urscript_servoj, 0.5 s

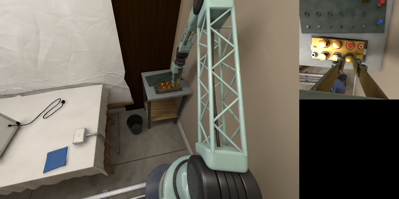R joints 17 55 92 0 33 167, 845 -243 88, 0 0 -100, -6 -100 0, 28. Torso joints 254. Camera 55 194 859, 63 -13 -77, -20 -98 0
servoj([0.2887, 0.9616, 1.6075, -0.0062, 0.5743, 2.9141])
rq_move(214)
set_torso([0.254])

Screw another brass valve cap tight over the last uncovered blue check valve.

servoj([0.2878, 0.9612, 1.6083, -0.0073, 0.5714, 2.2224])
rq_move(199)
